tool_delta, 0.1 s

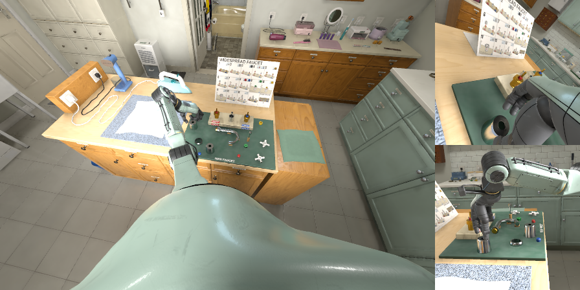R -161 676 646, 0 100 0, 93 0 36, 53, tips 20 20 149, 30 92 150, 8 92 149, -14 49 80. Camera 762, 0 83 56, 100 0 0

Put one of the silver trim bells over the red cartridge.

R499500515500500500499t500500500i500499500m500499500r500500499
